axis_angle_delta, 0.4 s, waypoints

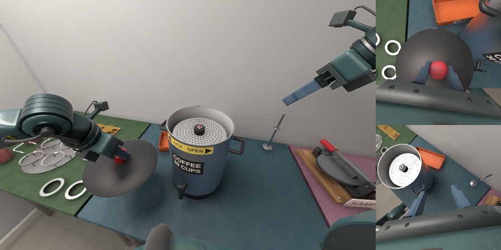R 380 -343 404, 50 26 -83, 47 -88 1, 62. L 423 145 230, 35 -22 -91, -53 -85 1, 40. Base. Head -10 36. Camera 116 -15 544, 79 -14 -59, -17 -98 0

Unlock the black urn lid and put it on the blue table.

right position: 0.0 0.0 0.0
left position: -0.1 0.2 -12.4; rotation: -0.07 0.37 0.93 0.1; gripper: 0.1
base: 0.0 0.0 0.0
head: 0.0 -0.1
